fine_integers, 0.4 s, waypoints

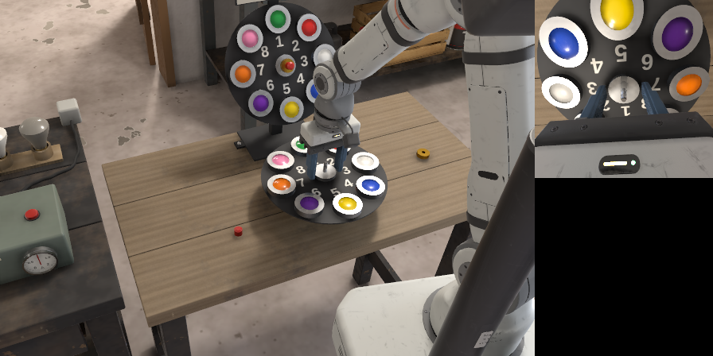R 443 159 96, 0 0 -100, -23 97 0, 55. Camera -356 446 847, 72 -15 -68, -18 -98 2
44279,15876,9566,-3670,31190,0,5458

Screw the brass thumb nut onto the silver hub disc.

44780,14518,13580,-3667,31184,0,5458
